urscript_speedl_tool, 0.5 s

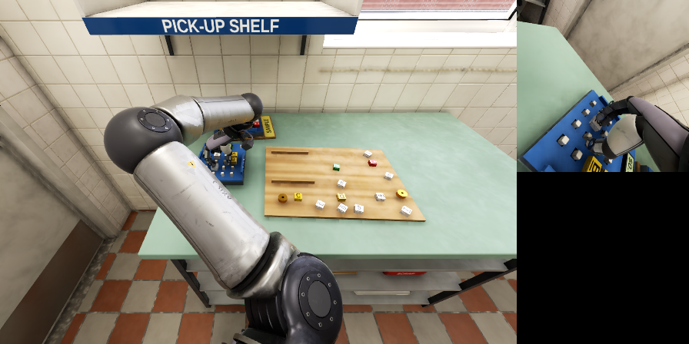R -119 414 463, 1 100 1, -100 1 1, 29, tips 12 18 104, 20 60 104, 5 59 104, -8 34 55. Base. Head -67 45. Camera 464, 0 70 71, 100 0 0

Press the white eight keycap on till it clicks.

speedl(in_tool([-0.009, 0.001, -0.023, 0.00, -0.02, -0.38]), a=5)
rq_move(146)
set_thumb([0.000, 0.000, 0.000])
set_index([0.000, 0.002, 0.002])
set_middle([0.000, 0.002, 0.000])
set_ring([0.000, 0.000, 0.000])
set_base([0.000, 0.000, 0.000])
set_head([0.00, 0.00])
